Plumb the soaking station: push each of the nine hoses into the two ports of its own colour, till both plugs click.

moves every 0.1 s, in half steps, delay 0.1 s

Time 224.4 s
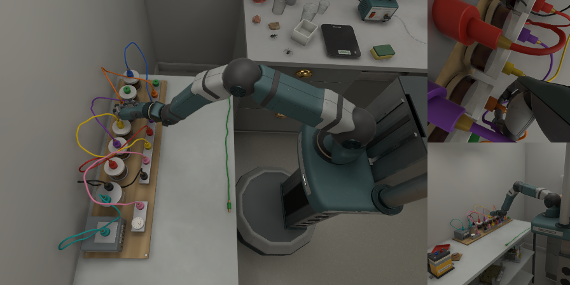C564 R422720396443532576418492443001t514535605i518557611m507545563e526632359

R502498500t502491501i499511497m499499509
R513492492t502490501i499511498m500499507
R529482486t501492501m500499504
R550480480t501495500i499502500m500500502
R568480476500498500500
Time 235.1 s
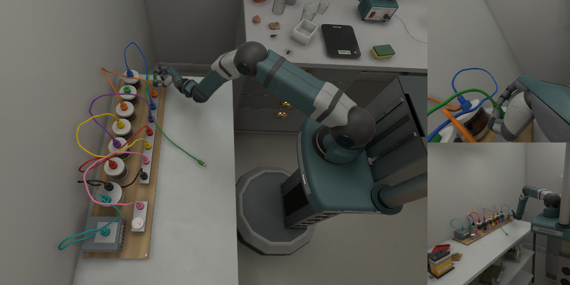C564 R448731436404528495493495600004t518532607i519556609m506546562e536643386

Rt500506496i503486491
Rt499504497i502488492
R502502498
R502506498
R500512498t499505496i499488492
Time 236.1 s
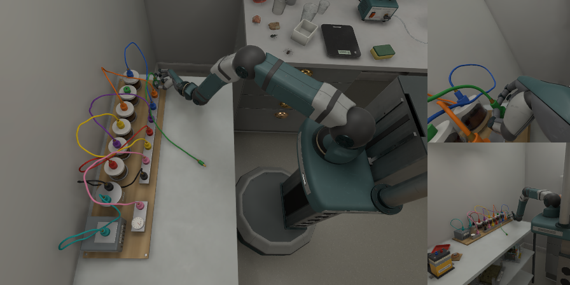C564 R447735436404528495493495600003t519533607i520556609m506546562e535647386

hold
R503512494
hold
Rt499509495i502485490
R502504498t500503498i501494497
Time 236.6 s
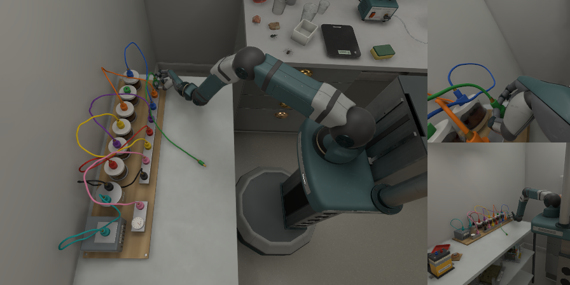C564 R447736436404528495493495600003t519533607i519556609m506546562e535648386

R502496500t500499500i500501500
R502496502t500496501i499503500
R504496502t500494500i499504499
R516494498t498489500i498513498m500499505
R533492492500502500500t498493500i498512498m500499506
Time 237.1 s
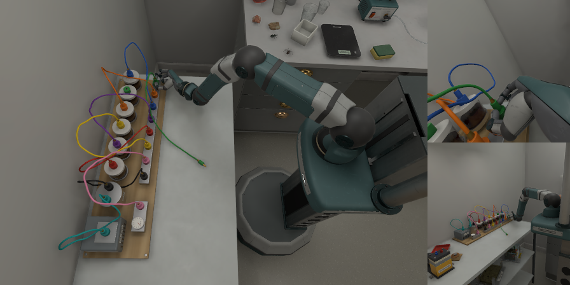C564 R448735435404529495493495600010t519528607i519561609m506546562e536647386

R554488479t499498500i499507499m500498508
R569482468500502500500i499500500m500499507
R589480449496502498500t500502499i500498500
R599478432487502493500m500500503
R590470425472502481500m500500502
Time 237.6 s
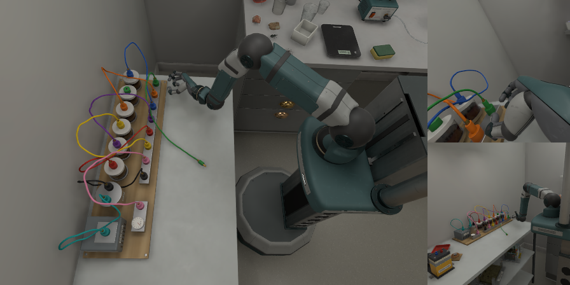C564 R466731427405530496495497600017t517525606i517569608m506543573e538636386

R570462425456502473500
R551456425450504466500
R538454427447506462500
R528450428449506460500
R523450427451506458500
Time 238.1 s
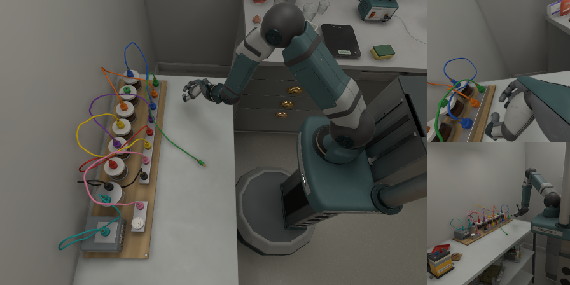C564 R482722409415550484504536593016t517525606i517569608m506543574e547606377

R523458421452506455500
R522470417456508453500
R522484411458506449500
R521496409461506446500
R521506409465508444500
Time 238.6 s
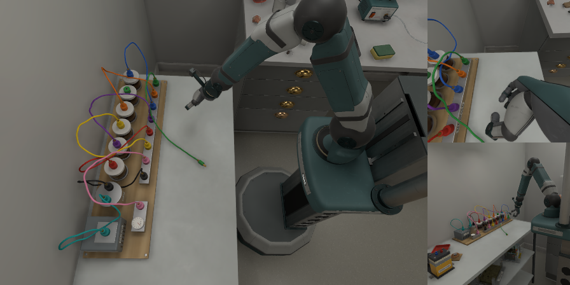C564 R489715387438570465531562572016t517525606i517569608m506543574e558587362

R519514409471508443500
R518522411475506441500
R518528413480506438500
R518532417484506437500
R519538421490504437500
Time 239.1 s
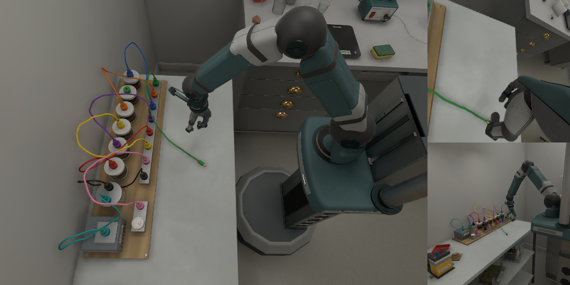C564 R496720364475584451566551555016t517525606i517569608m506543574e549592355

R517544427494504436500
R514550434498504436500
R512554446503504437500
R509556459505504445500
R507554475504502463500
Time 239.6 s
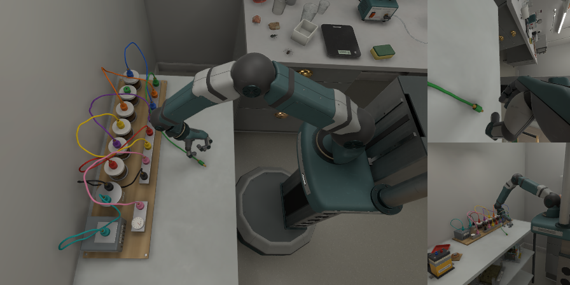C564 R501733346522584451586508551016t517525606i517569608m506543574e530616348

R505546489502500482500
R504526498
hold
hold
hold
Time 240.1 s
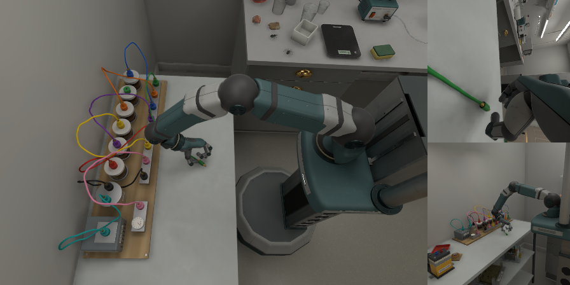C564 R503740344532582452586496551016t517525606i517569608m506543574e523632345

R502522498507504505500
R503544496513508508500
R503548496511506507500
R502536500
R500520502
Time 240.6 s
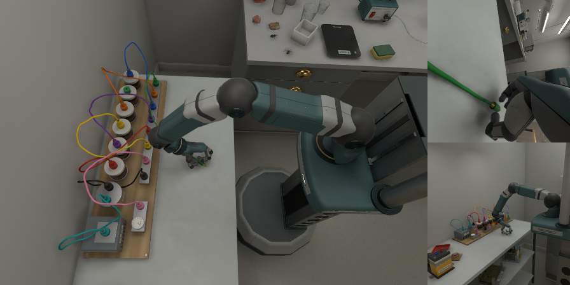C564 R503748343527586456588496547016t517525606i517569608m506543574e523634345

hold
R500502500
R500502500500500500500t501500501
Rt501504501i500495500
hold
Rt501504500i501495500
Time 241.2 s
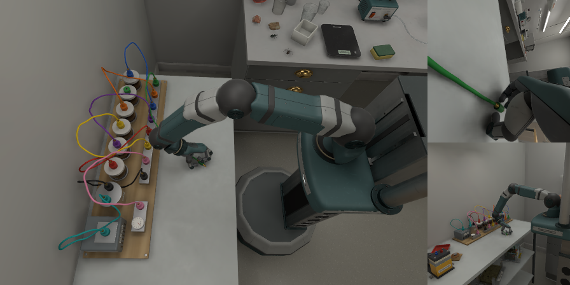C564 R503749344527586456588497547014t516526606i517567608m506543574e523636345

Rt501503500i500495500
Ri500495500
Rt501502500i501495500
Rt501503500i501495500
Ri501495500
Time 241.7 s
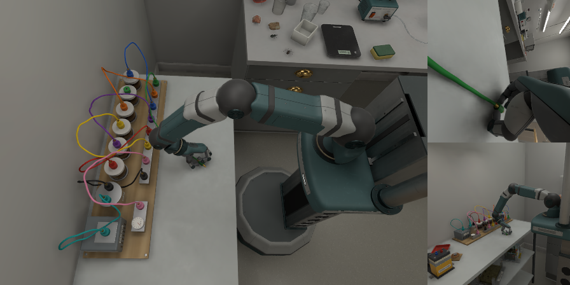C564 R503749343527586456588497547007t517530606i518561608m506543574e523636345

Rt501502499i500498499
Rt501507497i501493496m500500497
Rt501513493i502488492
Rt502513493i503487492m500500497
Rt502514493i503485492m500500497
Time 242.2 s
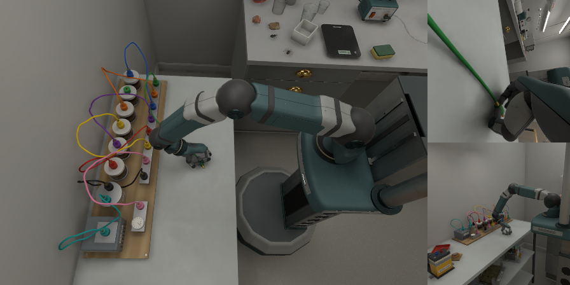C564 R503749343527586456588497547003t518533605i518559607m506543572e522636345

Rm500500497
Rt501514494m500500497
Rm500500497
hold
Rm500500497
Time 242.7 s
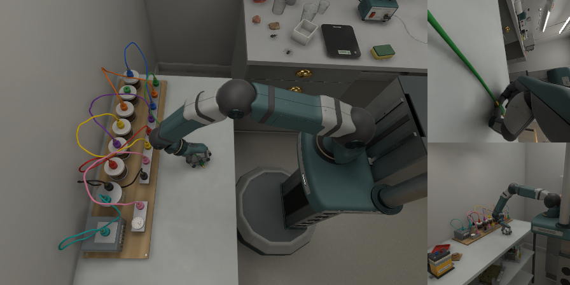C564 R503749343527586456588497547002t518534605i519558607m506544567e522636345

hold
R495486505
R489464511500502502500m500501498
R481434522497502508500t501510495i502487493
R472412532494502519500t500506497i501491495m500501498
R462400539492498533500t500504498i500493496
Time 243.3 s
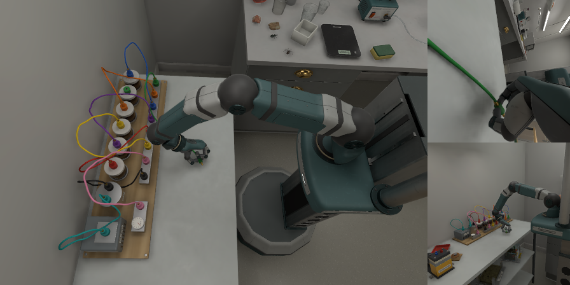C564 R500742346524586455589499546002t518534605i519558608m506544564e524630346

R453394548492492547500
R446394555493488555500
R443400559497486559500
R437406562501484558500
R433408566505482558500
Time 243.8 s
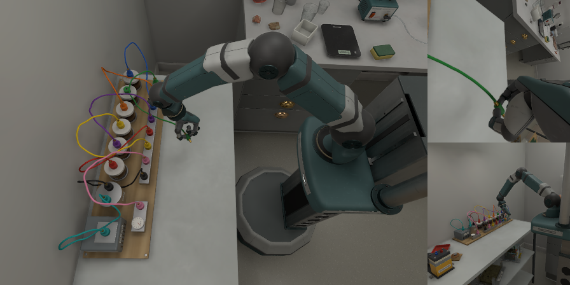C564 R487716359491586450577537551002t518534606i518558608m506545562e539603352

R431414567511482557500
R430418569515480559500t500505498i502492495
R428422571519480556500t500507497i502490494
R426424573523480554500t501509496i503489493
R424428576527480553500t501510495i503487492
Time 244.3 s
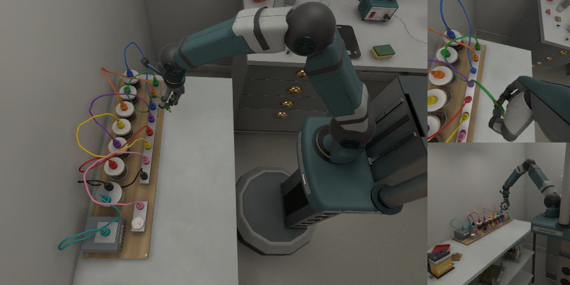C564 R468693377457577454540562567003t518534606i518558608m506545562e553589355

R423434578530480551500t501512494i502486491
R419442580534480550500t501513493i501485490
R415452583538482548500i503485490
R411474583540482546500
R411502579541484543500
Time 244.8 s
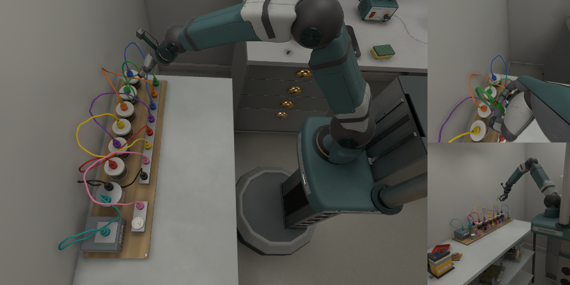C564 R446676397433564463499549587002t518534605i520558608m506545562e555588359

R421548564543486543500
R435590548545486541500
R451620532538490534500
R462632521527494525500
R473626513514498514500
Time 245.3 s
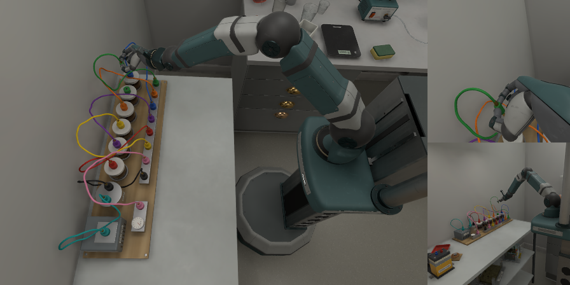C564 R426688412417550475476509597002t517534605i520558608m506545562e541608368

R483610508507500507500
R491584505
R496560502500500500500t502512494i502486490
R500534500t502508497i501489493
R500514500t502504499i501493496
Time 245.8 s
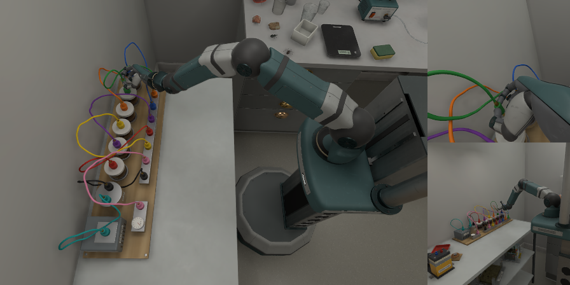C564 R422713414414546477474500597002t517534605i519558608m506545562e532629372

Rt501504499
hold
Ri501492495
hold
R502504500500500504500
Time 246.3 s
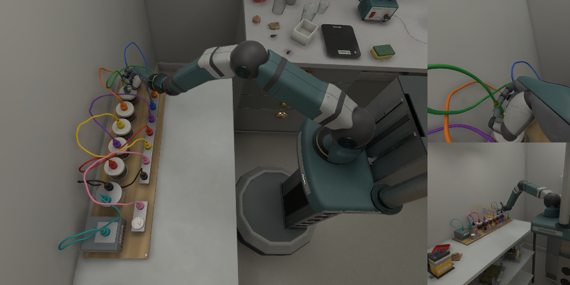C564 R421715414414546477474500597003t518534606i519558608m506545562e531630372

R504508500501502508500
R504512500503500508500
R502512500
R500516500500500502500
R500518500t500508496i501492496
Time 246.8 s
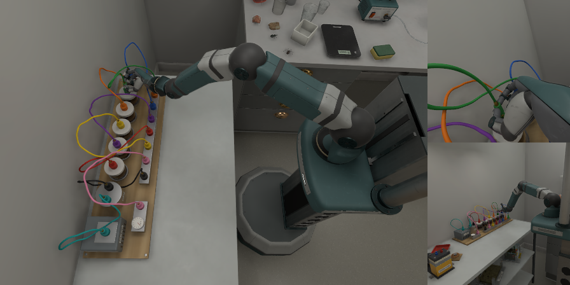C564 R422716414412543478474498597003t518533606i519558608m506545562e531633373

R500514500
R500508500i501491495
Rt500510495i501489494
Rt501511494i502488493
Rt502513493i503486492
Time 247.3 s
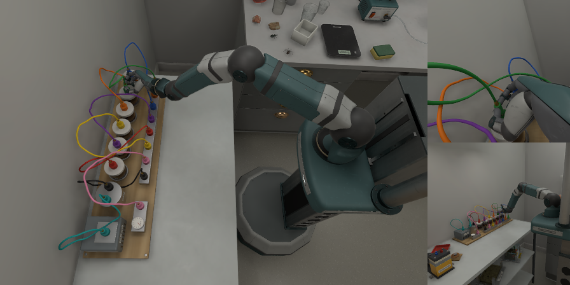C564 R422719414412542478475498597003t518534606i518558608m506545562e530635373

Rt502515492i503484490
R500506500
R504516498
R503522496t502516492i503483490
R502526496
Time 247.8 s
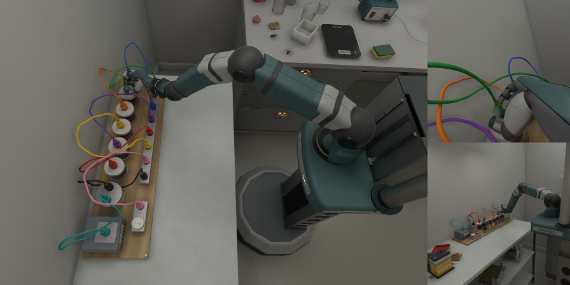C564 R422719414412542478475498597002t518534606i519558608m506545562e530636373

R502530496
R503530496
R505528495
R505528495
hold
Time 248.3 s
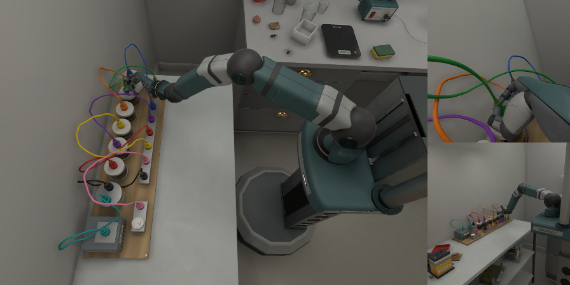C564 R422721414412542478474497597001t521536605i518559609m506545562e530638373

hold
R504512500t499509496i502489494
R502500502t500501499i501498499
R502498502t500498500i500501500
R504498500t501496502i500503500
R516496498t500493501i499509499m500500502
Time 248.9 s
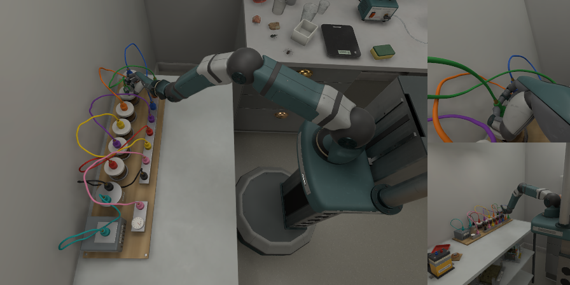C564 R422721414412543478474498597003t521534605i518560609m506545562e530637373

R534496496500502500500t498490501i499510498m500499506
R553494490t497494500i499508498m500498507
R570492480t497498500i500502499m500499507
R593494467498502502500t498500500i500499500m500500506
R612494456i500498500m500501505
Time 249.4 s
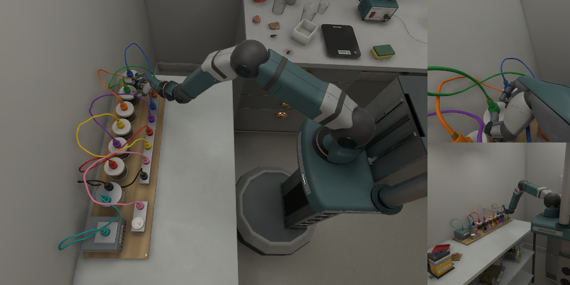C564 R432720412412543479475498597017t518525606i517571608m506543570e532629373

R621492447500502500500m500501504
R624490445m500500503
R624490445
R622488445
R620486443m500500499
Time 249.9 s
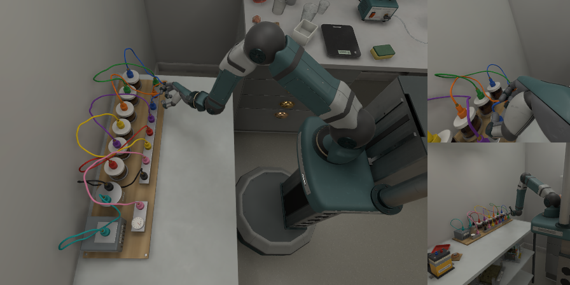C564 R463718399412543480477498597016t517525606i517569608m506544576e538614371

R616486444498502502500
R601490452m500500498
R584494460m500500499
R563496468500500500500
R544498477
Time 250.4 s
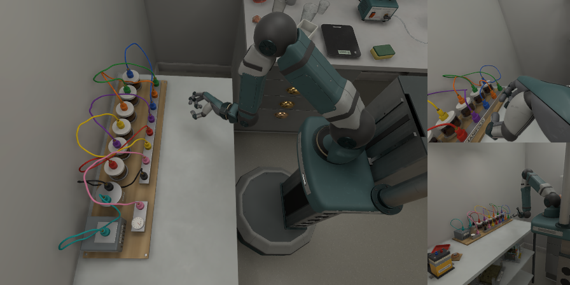C564 R491715387411542481478498598016t517525606i517569608m506544574e542607370

R523498487
hold
hold
R498500498
hold
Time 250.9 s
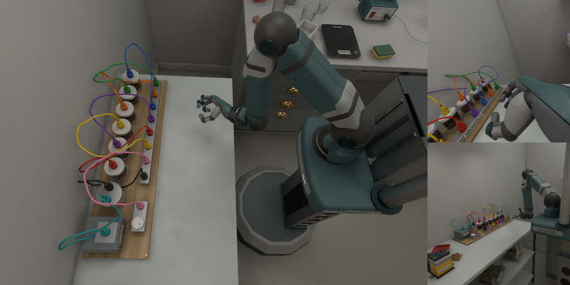C564 R497714384411542481478498598016t517525606i517569608m506544574e542607370

hold
hold
hold
R500502500
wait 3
R484498486500494500500
R464496470500490500500
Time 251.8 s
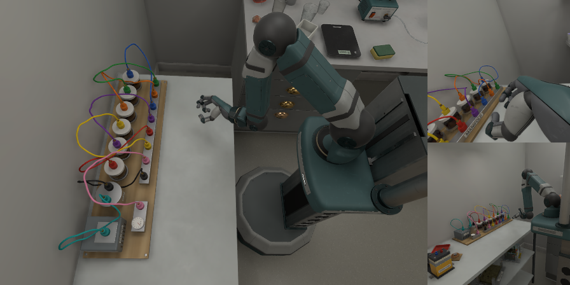C564 R497714384411542481478498598016t517525606i517569608m506544574e542608370

R440494457500484502500
R421492447498482502500
R399492446498480502500
R383494448498482502500
R372498461496486502500
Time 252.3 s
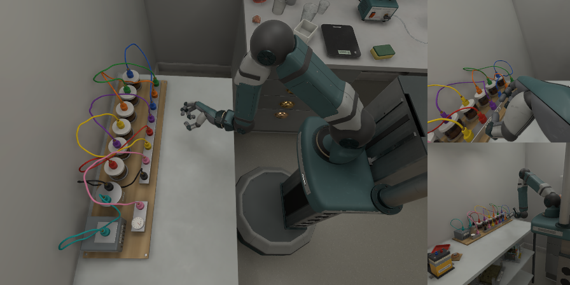C564 R480713372414541469466498594016t517525606i517569608m506544574e539606361

R369498480496490502500
R367500500498494502500
R369504516498498502500
R370504524
R374506527500500500500
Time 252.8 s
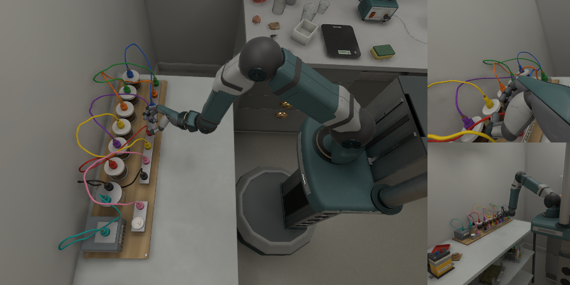C564 R446713368416538461457500591016t517525606i517569608m506544574e533613355

R394512523500500500500
R420520518500500500500
R453530512
R481536508
R499526506
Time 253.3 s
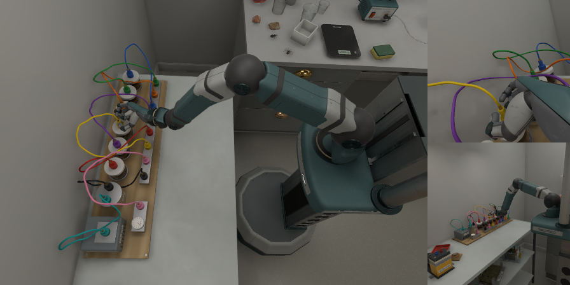C564 R421717371417538460456500590016t517525606i517569608m506544574e527627356

hold
hold
hold
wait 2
Rt500505500i500495500
hold
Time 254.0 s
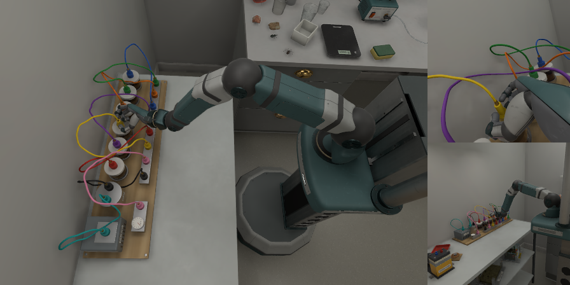C564 R421720372416538460457500590016t517525606i517569608m506544574e526630356

Ri500495500
Ri500495500
Rt500501500i501495500
Rt500497500i501495500
Rt500496500i501495500
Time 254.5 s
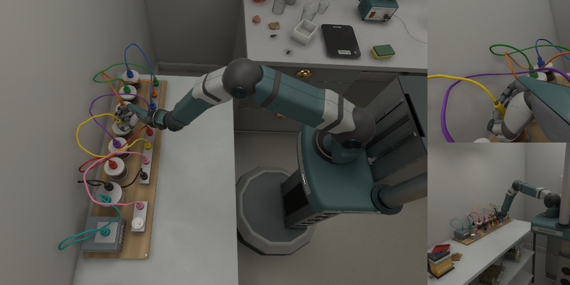C564 R421720372416538460457500590007t517530606i518562608m506544574e526630356

Rt500498500i500499500
Rt500505499i500497498m500500499
Rt501511496i501492495m500500497
Rt502516493i503487492
R500500500t502514493i503487492m500500497
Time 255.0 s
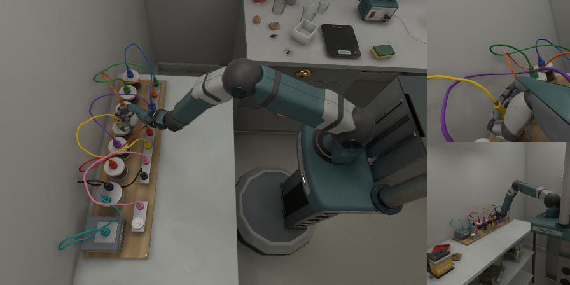C564 R421720372416538460457500590004t518532606i518558607m506544573e526630356

Rt502514494i503486492m500500497
Rt501514494m500500497
Ri503485491m500500497
Rm500500497
hold
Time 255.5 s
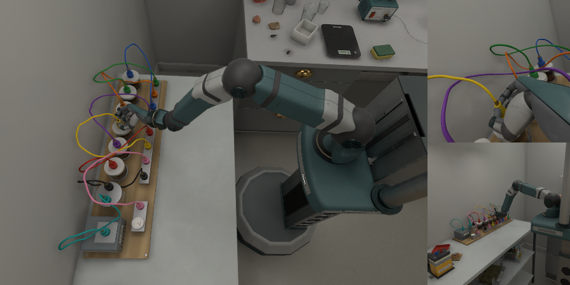C564 R421720372416537460457500590001t518534605i518558608m506544568e526630356

R502504500m500500497
R502510498
R504518498
R504526498m500501498
R502526498
